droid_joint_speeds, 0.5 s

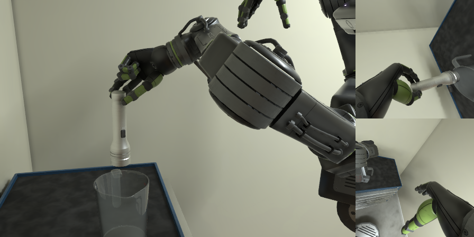R joints 156 10 -83 79 116 -106 75, 294 29 1440, 0 0 -100, 100 0 0, 96, tips 15 -12 123, 21 106 124, 4 106 125, -13 107 122, -28 104 102. L joints 147 59 -119 118 63 -86 14, 477 366 1284, 27 76 -59, -94 33 0, 21, tips 16 -28 124, 24 -64 125, 6 -65 125, -10 -43 56, -22 -42 51. Torso joints 464. Camera 7 879 1437, 52 -81 -28, -84 -54 1

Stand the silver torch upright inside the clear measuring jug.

[0.00, 0.00, 0.00, 0.00, 0.00, 0.00, 0.00, 0.00, 0.000, 0.000, 0.000, 0.000, 0.000, 0.000, 0.000, 0.000, 0.000, 0.000, 0.000, 0.000, 0.000, 0.000, 0.000, 0.07, 0.20, 0.01, 0.09, -0.02, -0.04, -0.13, 0.93, 0.000, 0.000, 0.000, 0.000, 0.000, 0.000, 0.000, 0.000, 0.000, 0.000, 0.000, 0.000, 0.000, 0.000, 0.000, 0.000]
